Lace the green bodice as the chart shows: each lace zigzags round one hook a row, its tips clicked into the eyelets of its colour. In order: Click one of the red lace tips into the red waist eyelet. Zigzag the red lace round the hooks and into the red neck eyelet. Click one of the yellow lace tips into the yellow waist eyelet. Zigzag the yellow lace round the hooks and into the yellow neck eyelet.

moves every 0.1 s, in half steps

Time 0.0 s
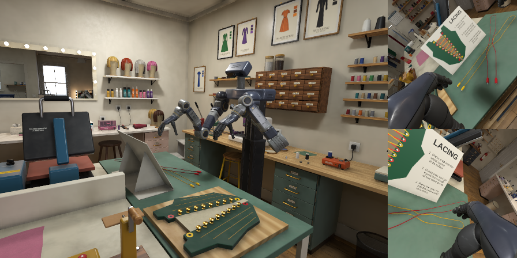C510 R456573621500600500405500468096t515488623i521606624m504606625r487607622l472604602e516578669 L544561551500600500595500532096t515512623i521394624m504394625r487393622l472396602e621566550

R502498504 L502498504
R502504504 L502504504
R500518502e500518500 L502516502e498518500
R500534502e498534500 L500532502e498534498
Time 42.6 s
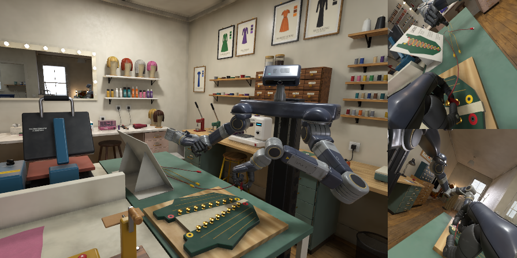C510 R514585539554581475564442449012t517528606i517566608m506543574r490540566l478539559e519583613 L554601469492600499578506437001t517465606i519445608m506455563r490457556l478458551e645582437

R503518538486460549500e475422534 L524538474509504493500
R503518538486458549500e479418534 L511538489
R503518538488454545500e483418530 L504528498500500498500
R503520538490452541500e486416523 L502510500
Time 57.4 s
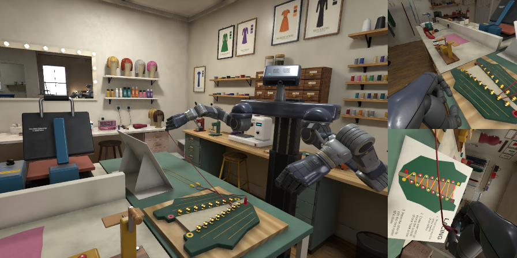C510 R457553566415543532469508405000t518537606i519556608m507545563r490543556l478542551e539534644 L573571410478587545590500543010t517471606i518435608m506457574r490460566l478461559e664567433

R447456583505516512500e513544511
R447458581505516514500e498564504
R445460583505516514500e496554498
R443460583503516512500e498540500
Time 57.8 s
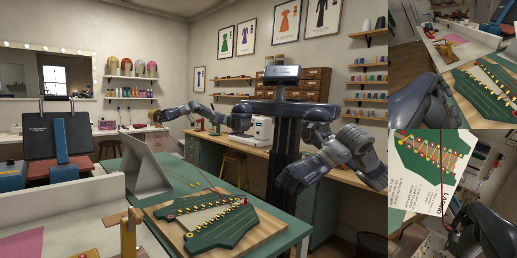C510 R445543585416534543457508410000t518537606i519556608m507545563r490543556l478542551e541545646 L572571410478587545590500543010t517471606i518435608m506457574r490460566l478461559e664567433

R445462583503512510500e496528496
R445460583503510510500e487538491
R445462583503510510500e474552482
R443466583503510508500e463554473
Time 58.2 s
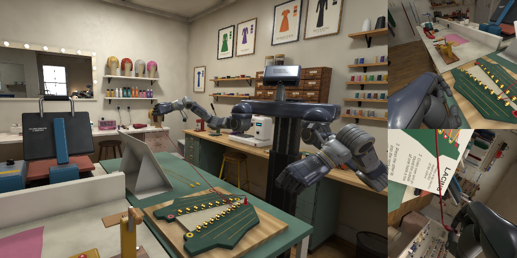C510 R432535603418528550450507414000t518537606i519556608m507545563r490543556l478542551e538553644 L573571410478587545590500543010t517471606i518435608m506457574r490460566l478461559e664567433

R442468586503510508500e459548468
R444468585503512510500e457540464
R443468583503512512500e454528462
R443466583505512512500e461504471
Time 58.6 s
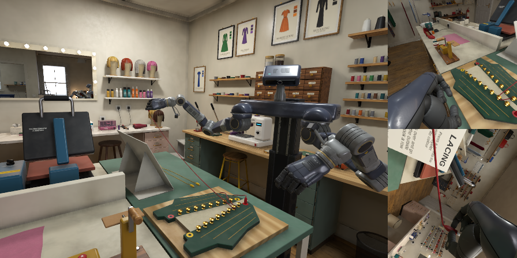C510 R418528622421522557442504418000t518537606i519556608m507545563r490543556l478542551e529562636 L572571410479587545590500543010t517471606i518435608m506457574r490460566l478461559e664567433

R444466585505512510500e470478485
R444464585503512512500e475466490
R443464583503512512500
R445464581505512512500
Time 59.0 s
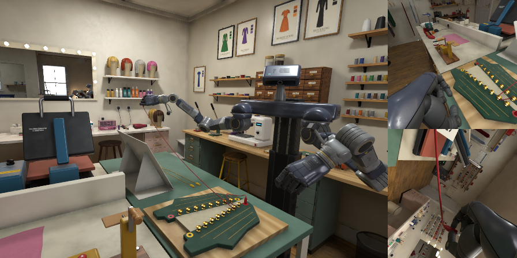C510 R405521641425515565435502424000t518537606i519556608m507545563r490543556l478542551e523556633 L572571410478587545590500543010t517471606i518435608m506457574r490460566l478461559e664567433

R447464579505512512500
R449464575503510510500
R458466564503508508500
R467470553
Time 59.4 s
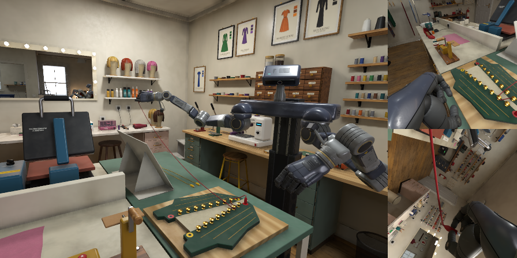C510 R394516657429510570430500429000t518537606i519556608m507545563r490543556l478542551e515545627 L572571410479587545590500543010t517471606i518435608m506457574r490460566l478461559e664567433

R474472545
R481474534500502504500
R491482517
hold
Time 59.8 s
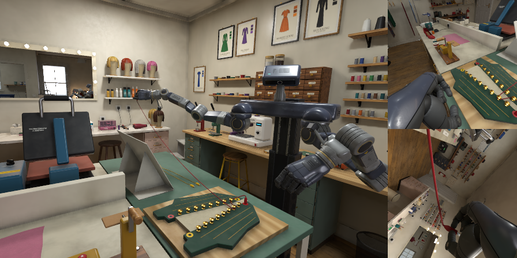C510 R390512663429509570429499429000t518537606i519556608m507545563r490543556l478542551e510533619 L572571410479587545590500543010t517471606i518435608m506457574r490460566l478461559e664567433

hold
hold
hold
hold
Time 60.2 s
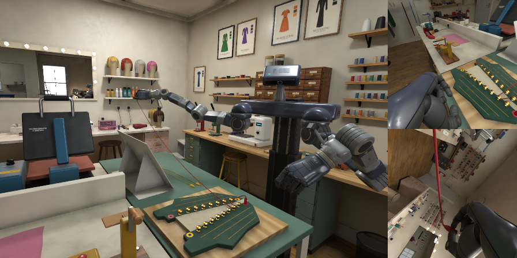C510 R390512663430509570429499429000t518537606i519556608m507545563r490543556l478542551e510533619 L572571410479587545590500543010t517471606i518435608m506457574r490460566l478461559e664567433

hold
R506496497
hold
hold
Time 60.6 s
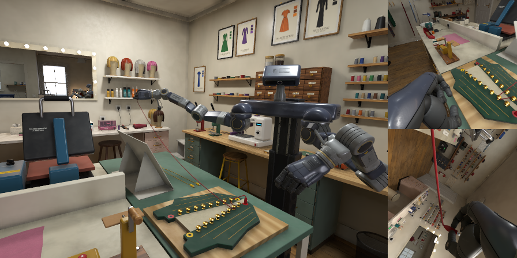C510 R390512662430509570429499429000t518537606i519556608m507545563r490543556l478542551e510534619 L572571410479587545590500543010t517471606i518435608m506457574r490460566l478461559e664567433

hold
hold
hold
hold
